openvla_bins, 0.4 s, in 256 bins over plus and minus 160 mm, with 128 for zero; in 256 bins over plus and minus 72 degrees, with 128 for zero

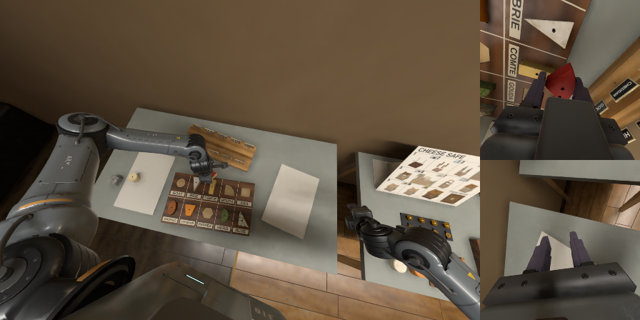R 439 201 620, 34 -6 94, 21 98 -2, 36. L -154 81 807, -2 33 95, 0 -95 33, 50. Base. Head 22 69. Camera 865, 0 -36 -93

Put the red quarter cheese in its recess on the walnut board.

128 128 128 128 128 128 98 176 161 118 125 151 186 126 128 128 128 128 128
